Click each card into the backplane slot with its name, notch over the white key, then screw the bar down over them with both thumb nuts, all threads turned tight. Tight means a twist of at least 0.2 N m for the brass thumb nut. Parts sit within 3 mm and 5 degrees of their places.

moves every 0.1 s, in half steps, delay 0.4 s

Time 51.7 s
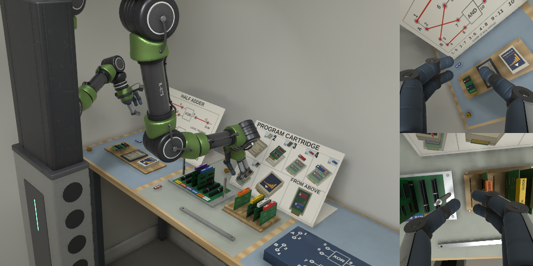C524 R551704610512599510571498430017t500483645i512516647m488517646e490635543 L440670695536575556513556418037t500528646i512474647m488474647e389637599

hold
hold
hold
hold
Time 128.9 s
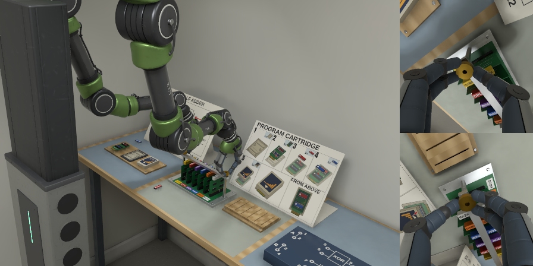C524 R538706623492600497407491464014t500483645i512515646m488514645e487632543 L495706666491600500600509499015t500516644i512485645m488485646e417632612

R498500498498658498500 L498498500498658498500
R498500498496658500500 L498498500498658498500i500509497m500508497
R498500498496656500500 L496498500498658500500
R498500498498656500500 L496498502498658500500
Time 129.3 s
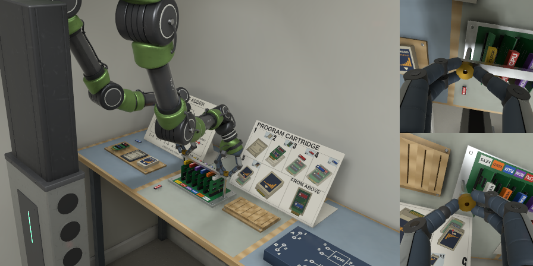C524 R538706623492600505411491545015t500483645i512515646m488513645e490628553 L495706666494600507566509425015t500517644i512485645m488485646e423628620

R496500498498656500500 L496498502498658502500
R496500500498658502500 L498498502500658502500
R496500500498658502500 L498498504500658502500
R496500500500658502500 L498498504502658502500
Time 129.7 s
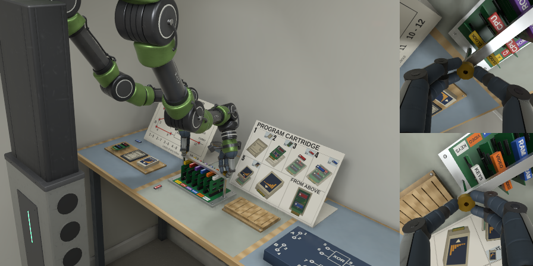C524 R538706623498600509477491597015t500482645i512514646m488513644e497621563 L495706666502600509486509401015t500517644i512485645m488486646e433621626

R496500502500658502500 L498498504502658502500
R498500502502658502500 L498498504502658502500
R498502502502658502500 L500498504502658502500
R498502504502658502500 L500498504502658500500
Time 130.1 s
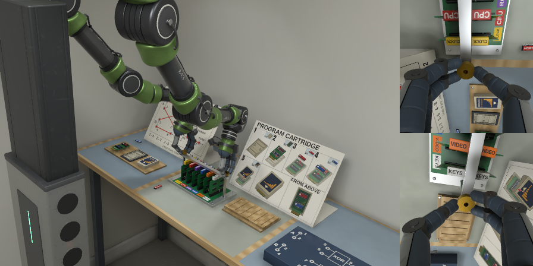C524 R538706623506600507558491581015t500481645i512514646m488512644e502618565 L494706666508600504416509447015t500517644i512485645m488486646e439618626

R498502504502658502500i500491497m500490496 L502498504502658500500
R500500504502658502500 L502498504504658500500
R500500504502658500500 L502498504504658500500
R500502504502658500500 L502498502504658498500
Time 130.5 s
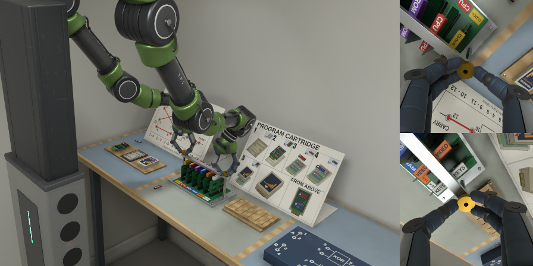C524 R538706623509600500599491509015t500481645i512514646m488512644e502622557 L494706666509600496405509529015t500517644i512485645m488486646e437622620

R502502502504656500500 L502498502504656498500t500487496m500509496
R502502502504654498500 L502498500504652498500
R502500502504640498500 L502498500504636498500
R502500502504620498500 L502498500504618498500
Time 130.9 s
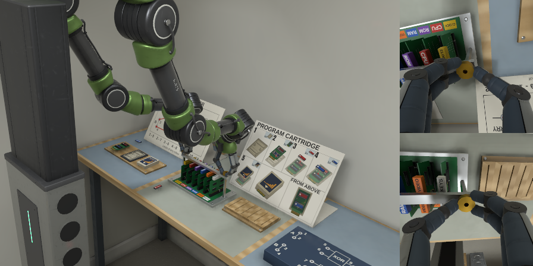C524 R538706623505600492563490423015t500482645i512514646m488513645e494630546 L495706667503600490471510595015t500517644i512485646m488485646e425630612

R502500502504584498500 L502498500504582498500
R502500502504548498500 L500498500502548498500
hold
Ri500489496m500488495 Li500512496m500511495
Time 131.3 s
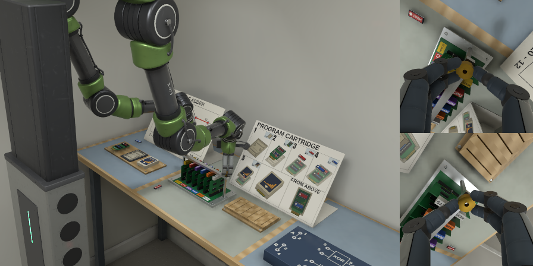C524 R538706623499600490496490401015t500482645i512514646m488513645e490632541 L495706667496600491542510590014t500516644i512485646m488485646e419632609

hold
hold
R500500498508498495500t500510497i500490496 L498498500505496493500t500490496i500510496m500510496
R500500498514490495500t500505499i500495499m500495498 L498498498511490491500t500495498i500505498m500505498
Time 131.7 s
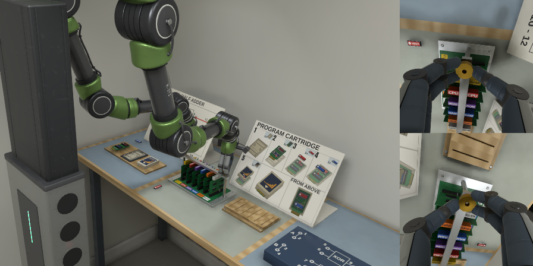C524 R538706623497600493461492408014t500483645i512515646m488514645e487633539 L495706667495600494571508570014t500516644i512484646m488484646e416633609

R500500498514468495500t500499500i500500501m500501500 L498498498511466491500t500501500i500499500m500499500
R500500498508440497500t500498500i500501500m500502500 L498498498508440495500t500502500i500499500m500499500
R500500498504408500500t500497500i500502500m500503500 L498498500502408498500t500502500i500497500m500497500
R500500500502382500500t500497499i500504499m500504500 L498498500500384500500t500503500i500496500m500497500
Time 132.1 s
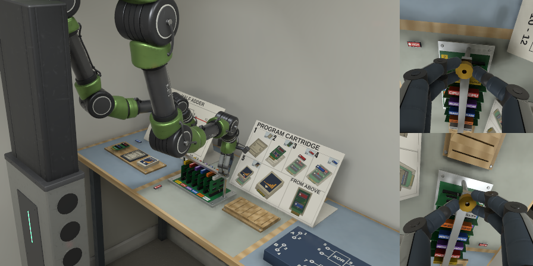C524 R538706623497600493460493409014t500483645i512515646m488514645e487633539 L495706667495600494571507570015t500516644i512484646m488484646e416633608

R500498502502366502500t500495500i500507500m500506501 L498496500502366500500t500505500i500494500m500495500
R498496500502358502500t500495500i500506500m500506501 L498496500502358502500t500506501m500495500
R498494500502354502500t500497501 L500494500504354502500t500504501i500497501
R498494500502352502500 L498494500502352502500
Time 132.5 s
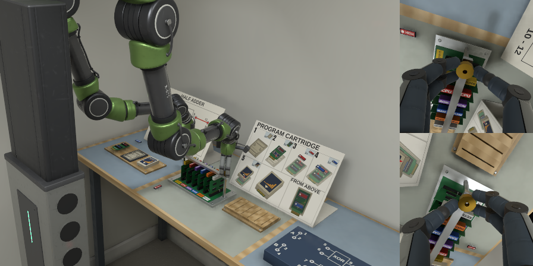C524 R538706623500600498486498401020t500480645i512517647m488516645e487634537 L495706667500600498550502587020t500519644i512482646m488482646e415634607

R496494500502352502500 L498496500502352502500
R496494500500352504500 L496496500500352502500
R496494498500352504500 L496496500500352502500
R496494498498352502500 L496494498498352504500
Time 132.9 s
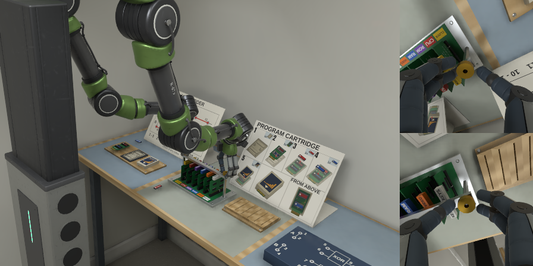C524 R538706623501600498557497418031t500475645i512523647m488522646e495630544 L495706667501600497478503597031t500524645i512477646m488477646e424630610

R496494496498352502500 L496494498498352504500
R496494496498352502500 L494494497498352504500
R496494496498352502500 L494494497498352502500
R496494496498352502500 L494496497498352502500
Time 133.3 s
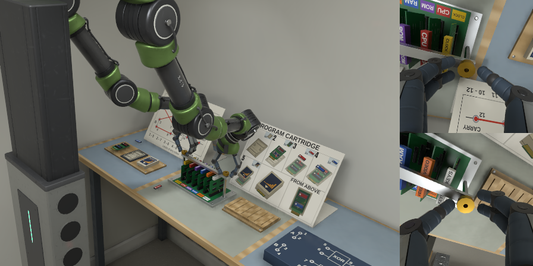C524 R538706623502600500599498486032t500475646i512524647m488523646e504623556 L495706667503600499413503550032t500525645i512476647m488476646e437622617

R496496496498352500500 L496496498498352502500
R496496496498352500500 L496496496498354502500
R496496496498352500500 L498494496498354500500
R497496494498354500500 L497496494498352500500
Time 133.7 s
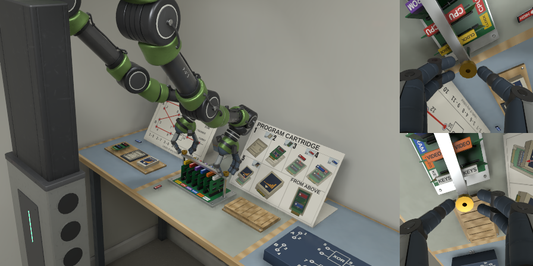C524 R538706623501600501571498570032t500475646i512524647m488523646e506613569 L495705666502600500408502461032t500525645i512476647m488476646e445612629

R499496494498354498500 L498496496498352500500
R499498494498352498500 L497496494498352500500
R500498496498352498500 L498496496498352500500
R500498496498352498500 L498498496498352498500
